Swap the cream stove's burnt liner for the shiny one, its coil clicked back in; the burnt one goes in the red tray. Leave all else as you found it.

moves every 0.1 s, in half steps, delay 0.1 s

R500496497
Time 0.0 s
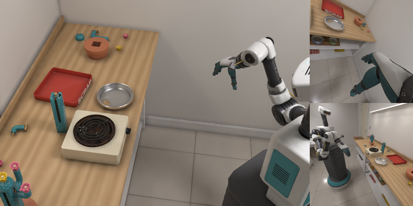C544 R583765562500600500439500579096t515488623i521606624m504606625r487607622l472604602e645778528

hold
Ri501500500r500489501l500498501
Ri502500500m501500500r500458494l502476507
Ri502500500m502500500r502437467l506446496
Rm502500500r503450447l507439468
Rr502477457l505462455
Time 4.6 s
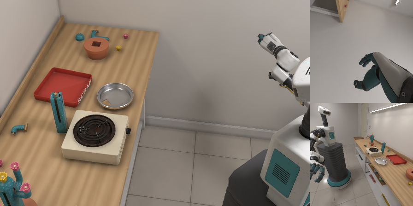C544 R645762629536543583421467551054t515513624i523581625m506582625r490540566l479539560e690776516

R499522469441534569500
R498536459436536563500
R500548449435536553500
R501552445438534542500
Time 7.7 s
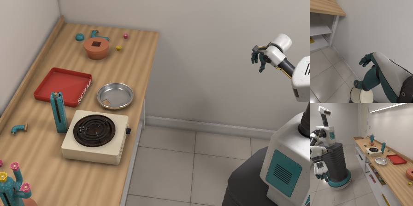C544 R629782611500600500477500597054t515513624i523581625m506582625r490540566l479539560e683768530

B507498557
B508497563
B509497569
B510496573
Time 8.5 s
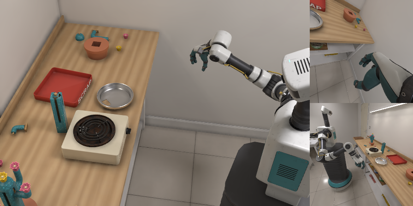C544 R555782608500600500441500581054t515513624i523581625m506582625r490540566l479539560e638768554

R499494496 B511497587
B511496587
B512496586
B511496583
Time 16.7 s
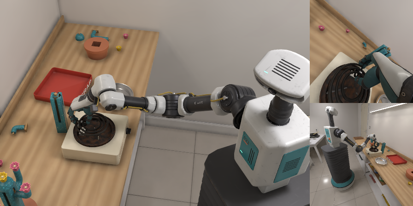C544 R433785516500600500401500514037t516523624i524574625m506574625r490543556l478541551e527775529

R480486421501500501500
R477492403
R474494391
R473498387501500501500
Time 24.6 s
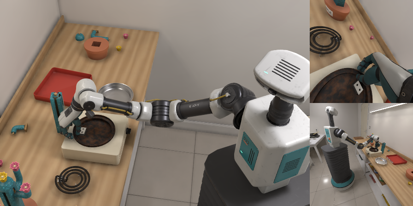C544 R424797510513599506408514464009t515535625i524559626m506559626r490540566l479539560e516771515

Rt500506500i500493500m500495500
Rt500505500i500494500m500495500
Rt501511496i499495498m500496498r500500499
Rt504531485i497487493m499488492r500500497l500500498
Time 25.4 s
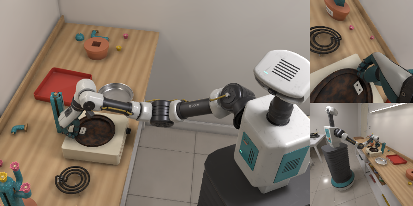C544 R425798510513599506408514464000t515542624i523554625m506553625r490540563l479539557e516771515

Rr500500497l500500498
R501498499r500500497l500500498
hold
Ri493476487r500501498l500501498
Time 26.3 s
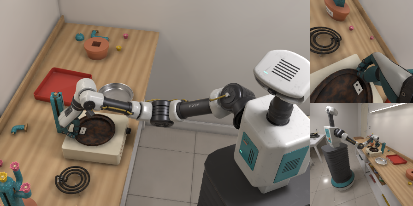C544 R425796510513599505408514464000t515542624i524553625m507553625r490541557l478541552e516771515

R501432501500500500500r500501499l500500499
R501418504
R499404511500498500500
R498396515500494500500
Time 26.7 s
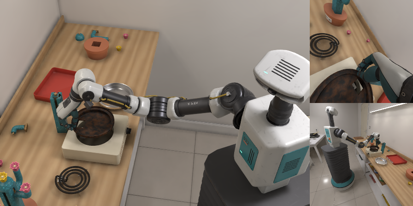C544 R424783511512599505408514464000t515542624i524553625m507553625r490542556l478542551e512767515

R496390522501492499500
R496392525501492499500
R494398529501492499500
R496408531500490500500
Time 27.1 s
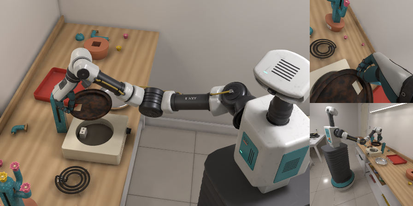C544 R423763515512599506410514459000t515542624i524553625m507553625r490542556l478542551e505755514

R496426528500492500500
R497442524501494501500
R499460517503494500500
R501470510
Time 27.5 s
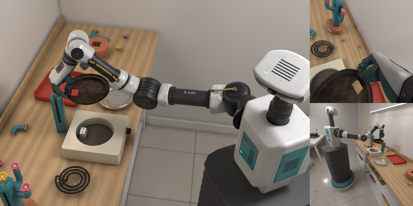C544 R421750521512599507412514454000t515542624i524553625m507553625r490542556l478542551e500741512

R501482504
hold
R504496499
hold
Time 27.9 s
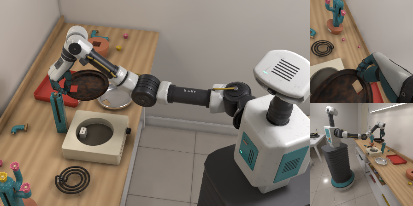C544 R421747522512599508413514453000t515542624i524553625m507553625r490542556l478542551e499736511

hold
hold
hold
R507496499
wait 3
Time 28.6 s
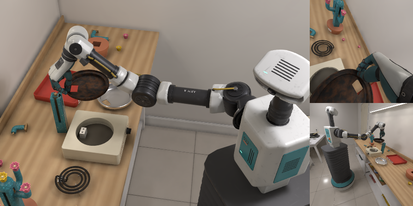C544 R421747522512599508413514453000t515542624i524553625m507553625r490542556l478542551e500737511

hold
B501496500
B502488500
B504479500
B505471500
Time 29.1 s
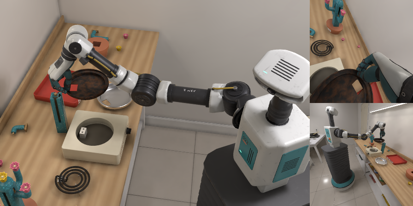C544 R420747524511599508413514453000t515542624i524553625m507553625r490542556l478542551e498737513

B506464499
B507456499
B509451499
B509447499
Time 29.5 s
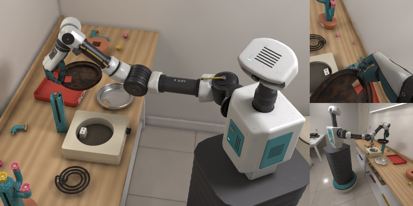C544 R411747539512599508413514453000t515542624i524553625m507553625r490542556l478542551e491737526

B510445499
B510443499
B510442499
B510443500
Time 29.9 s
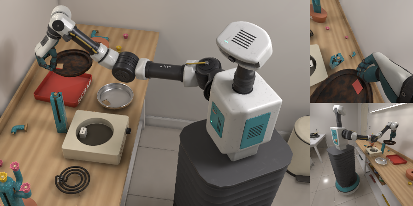C544 R399747560512599508413514454000t515542624i524553625m507553625r490542556l478542551e479737546

B510445500
R504496496500500500500 B509449499
B507454499
B507460499
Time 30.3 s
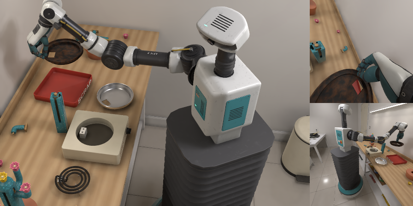C544 R387748580512599507413514454000t515542624i524553625m507553625r490542556l478542551e467737566

R507492496 B506468500
B504476500
B502484500
B501492500
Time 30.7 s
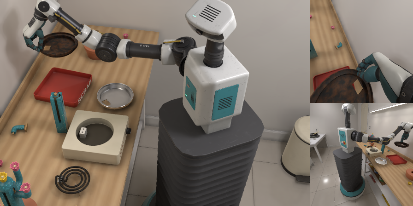C544 R380748591512599507413514454000t515542624i524553625m507553625r490542556l478542551e459737578

Rt509547466i493475486m497478486r500501500
hold
hold
hold
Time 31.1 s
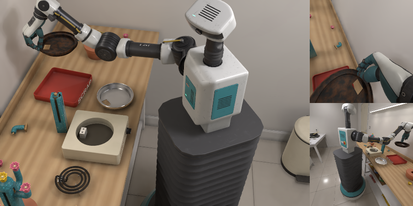C544 R380747591512599508413514454000t515542624i524553625m507553625r490543556l478542551e458737580

hold
hold
hold
hold
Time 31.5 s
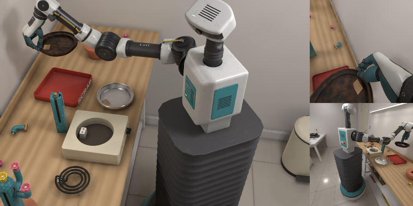C544 R380747592512599507412514454000t515542624i524553625m507553625r490543556l478542551e458737580

hold
hold
R504504499
R504512499
R504526499
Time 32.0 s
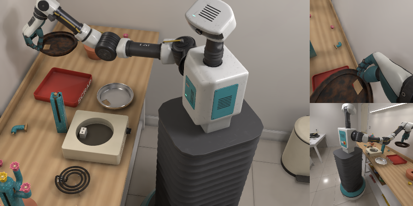C544 R380748592512599507412514454000t515542624i524553625m507553625r490543556l478542551e458737580

R504536499
R506556500
R503570500
R503588500
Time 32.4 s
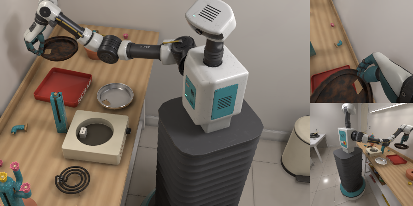C544 R380756592512599507412514454000t515542624i524553625m507553625r490543556l478542551e461743582

R503596500
R506604500
R506604500
R503594500
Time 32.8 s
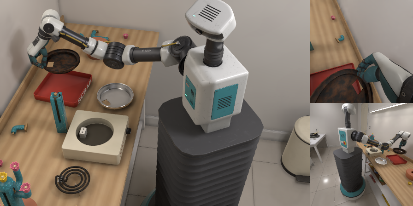C544 R380775592512599507413514454000t515542624i524553625m507553625r490543556l478542551e466755586

R503580500
R504560499
R504542499501500501500
R504522499
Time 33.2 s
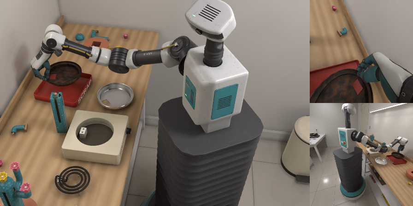C544 R380793592512599507413514454000t515542624i524553625m507553625r490543556l478542551e470762587

R504510499
hold
R503498497
hold
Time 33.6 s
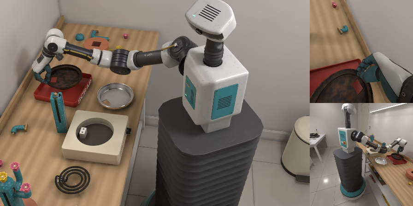C544 R380797592511599508412513454000t515542624i524553625m507553625r490543556l478542551e471764588

hold
hold
hold
R501504499
R499516499501502501500
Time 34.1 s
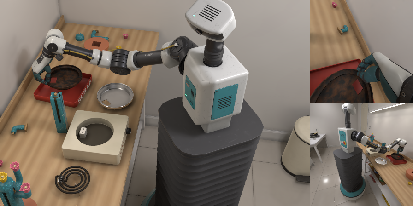C544 R380797592511599508412513454000t515542624i524553625m507553625r490543556l478542551e471764587

R500532497
R500540497503502500500
R500542497
R502536496
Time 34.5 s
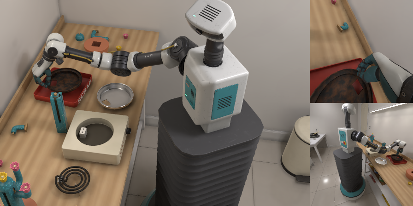C544 R379803592511599508412513455000t515542624i524553625m507553625r490543556l478542551e471765586

R504522499
R504510499
hold
hold
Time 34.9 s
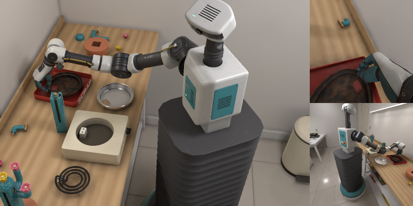C544 R379809592511599509412513455000t515542624i524553625m507553625r490543556l478542551e472767585

hold
Rt507538478i495481490m498483490
R504492499t502514495i498493497m499494497
Rt500499500i500501500m500501500
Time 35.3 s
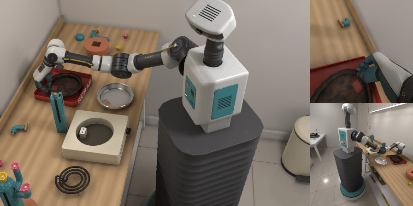C544 R379810592511599509412513455000t515542624i524553625m507553625r490543556l478542551e472767585

R504490499t500497500i500503500m501503500
R504484499t500496499i500505500m501505500
R503476500t500490499i500510500m500510500r500498503l501499504
R504466499t500491500i500507500m500506500r500497504l500499503
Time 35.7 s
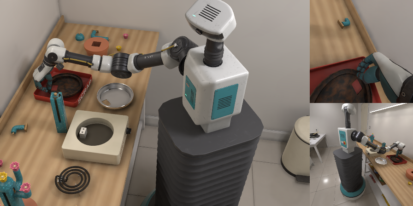C544 R379808592511599509412514455004t515538624i524557625m507557625r490543556l478542551e472767585

R507462502500498500500t500495500i500503500m499503500r500498506l501498506
R519466509500490497500i500499500r500500504l500499503
R533478519502480496500r500500503l500500503
R546488524503472492500r500500502l500500502
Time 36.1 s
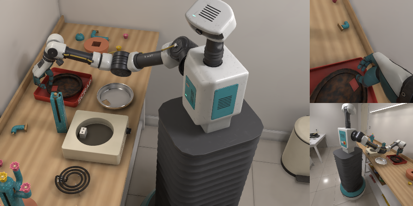C544 R380802593511599509413514453017t515531624i524563625m506563625r490540562l478539556e472765587

R552492528503468492500r500500502
R555494531505466490500r500500502
R558496534506466492500r500500502l501500501
R558496534506466492500
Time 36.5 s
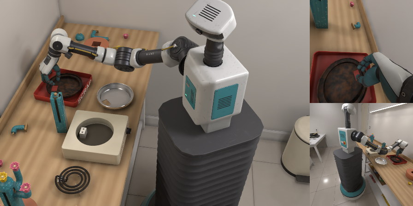C544 R389801599514598514426520436017t515531624i524562625m506563625r490541565l478539558e476764595

R559494536505466493500
R558494534505468493500
R554494532506472495500
R544496528506476495500
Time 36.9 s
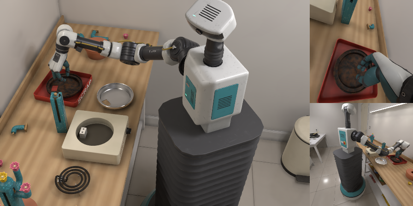C544 R400801606515597522443526422017t515531624i524562625m506563625r490540566l479540559e482763604

R536498522504482496500
R525500513503486497500
R518500508501492499500
R511498503501496499500
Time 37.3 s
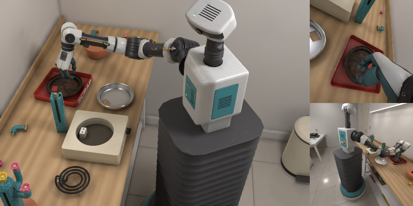C544 R407801611514595527455530416017t515531624i524562625m506563625r490540566l479540559e487761610

hold
hold
hold
hold
hold
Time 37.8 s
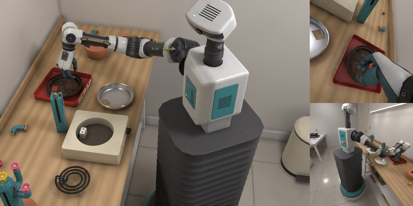C544 R408802612514595528457531415017t515531624i524562625m506563625r490540566l479540559e487761611

B498505500
B494515500
B489526500
B485535500
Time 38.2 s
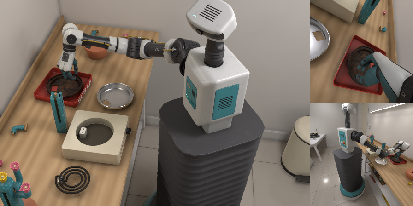C544 R410803609514595527457531415017t515531624i524562625m506563625r490540566l479540559e489761609

B481543500
B479549500
B477554500
B476556500
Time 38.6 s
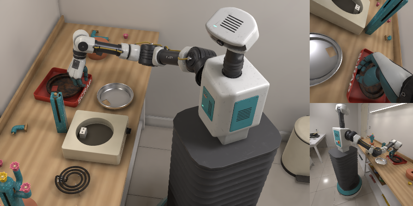C544 R425801594514595528457531415017t515531624i524562625m506563625r490540566l479540559e502761597

B476556500
R503496500 B477553500
B479548500
B482542500
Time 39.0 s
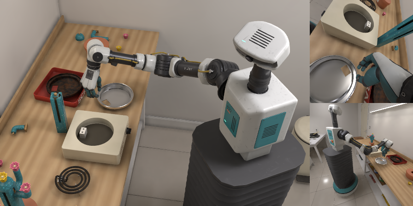C544 R443801576514595528457531415017t515531624i524562625m506563625r490540566l479540559e520761578

B486534500
B490524500
B494514500
hold
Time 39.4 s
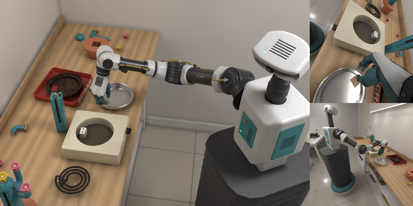C544 R453801566514595528457531415017t515531624i524562625m506563625r490540566l479540559e531761567

hold
hold
hold
hold
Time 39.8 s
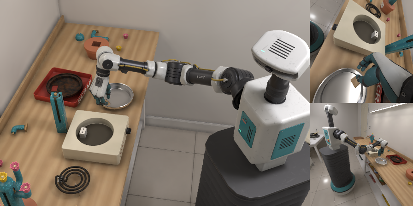C544 R453802567514595527457531415017t515531624i524562625m506563625r490540566l479540559e532761566

hold
hold
hold
hold
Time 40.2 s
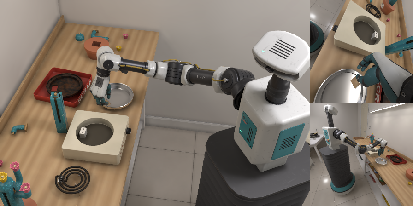C544 R453801566514595528457531415017t515531624i524562625m506563625r490540566l479540559e532761566

hold
hold
R501504499t500499500i500502500m500501500
R500512497
R497526497500498500500
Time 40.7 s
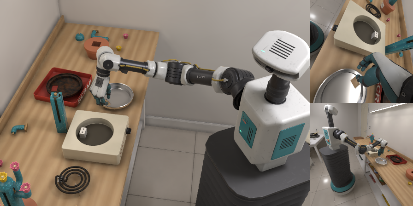C544 R453802566514595528457531415017t515531624i524562625m506563625r490540566l479540559e532761566

R497532500
R499536499
R501530499
R504520499
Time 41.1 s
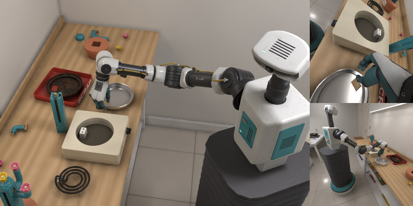C544 R452809566514595528458531415019t515530624i524564625m506564625r490540566l479540559e531764563

R504508499
hold
hold
hold
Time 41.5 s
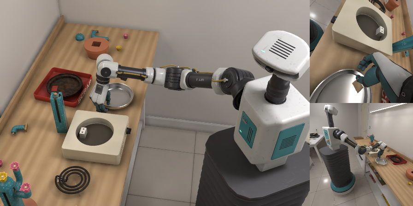C544 R452812566514595528458531415019t515530624i524564625m506564625r490540566l479540559e531765562

R504488499
R504480499
R503472500
R501466499
R501464499
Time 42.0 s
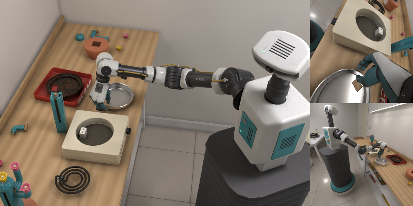C544 R452809566514595528458531415019t515530624i524564625m506564625r490540566l479540559e531764563

R503468497
R504476499
R504482499
hold
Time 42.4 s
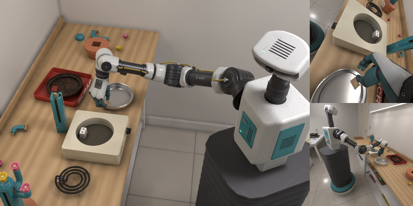C544 R452804566514595528458531415019t515530624i524564625m506564625r490540566l479540559e531762564

R503492497
hold
hold
hold
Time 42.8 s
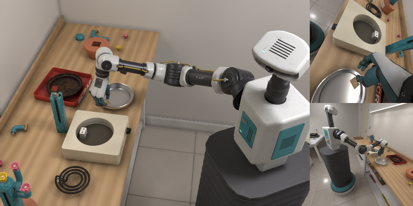C544 R452803566514595528458531415019t515530624i524564625m506564625r490540566l479540559e530762564

R503504500
R503512500
R503522497
R503528497
R503530497
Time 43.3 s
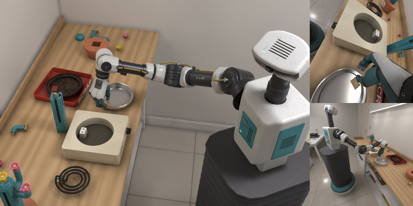C544 R452805566514595528458531415019t515530624i524564625m506564625r490540566l479540559e531763563

R504526499501500501500
R504518499
R503508497
hold
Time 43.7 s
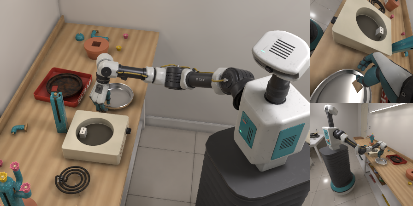C544 R452811566513595528458531415019t515530624i524564625m506564625r490540566l479540559e531765562

hold
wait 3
Rt500504500i500495500m500496500
hold
Ri500495500m500496500
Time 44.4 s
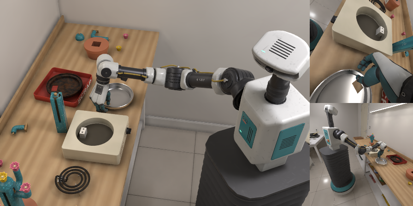C544 R452812566513595528458531415018t515531624i524563625m506563625r490540566l479540559e531765562

Rt500503500i500495500m500496500
Ri500495500m500496500
Rt500503500i500495500m500496500
Rt500503501i500494500m500496501
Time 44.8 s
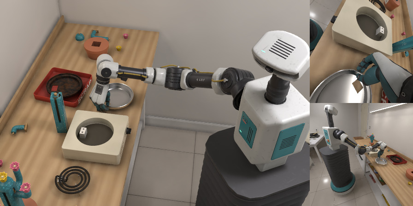C544 R452812566513595528458531415007t515535624i524556626m506557625r490540566l479540559e531765562

Rt500503501m500496501
Rt500502500i499500499m500495500
Rt502519492i497491496m499492495r500500499l500500499
Rt505536480i495482491m499485489r500500497l500500497
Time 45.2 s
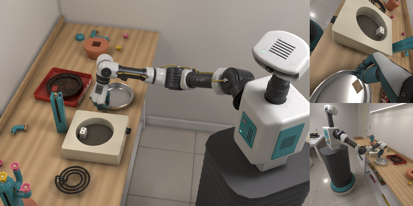C544 R452812566513595528458531415002t515536625i524553626m506553626r490540566l479540559e531765562

Rt508546468i493475487m498479484
Rt508545470r500500497
Ri494475486m500479486r500500497l501501498
Rt507544470l501501498
